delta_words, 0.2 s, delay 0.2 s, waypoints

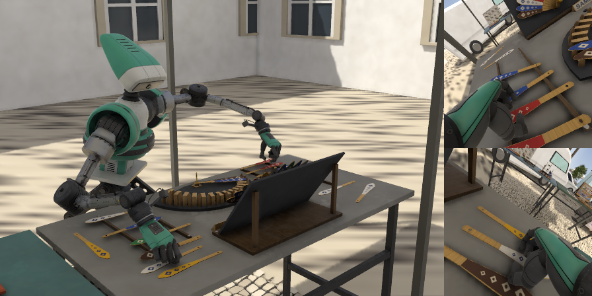R -171 757 1375, 11 99 9, 70 -2 -72, 18, tips 17 24 107, 17 70 108, 6 43 74, -10 40 66, -21 39 59. L 203 720 2224, -9 99 -9, -64 1 76, 17, tips 17 -25 106, 17 -70 107, 6 -43 74, -10 -40 66, -22 -39 59. Base. Camera 757, 0 28 96, 100 1 0

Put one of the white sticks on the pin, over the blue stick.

R down 5 tipaway 0m500500499r500500500l500500499 L left 1 up 1 cw 1 open 1t500501500i500500500m500500500r500500500l500500499 B500500500
